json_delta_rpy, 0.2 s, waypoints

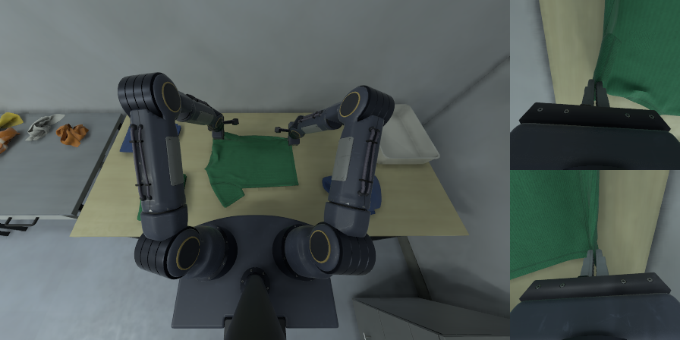R 631 -193 62, 43 0 -90, 90 0 43, 4. L 626 170 119, 43 0 -90, -90 -1 -43, 3. Base. Head 0 62. Camera 38 -1 813, 47 0 -88, 0 -100 0

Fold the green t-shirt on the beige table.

{"right": {"position": {"x": -5.3, "y": 0.8, "z": -2.9}, "rotation": {"roll": 0.0, "pitch": -2.4, "yaw": 0.0}, "grip": 0.01}, "left": {"position": {"x": -26.4, "y": -2.1, "z": -5.9}, "rotation": {"roll": 0.5, "pitch": -1.9, "yaw": 0.0}, "grip": 0.00}, "base": {"forward": 0.1, "left": 0.2, "turn_left": 0.0}, "head": {"pan": 0.1, "tilt": 0.0}}
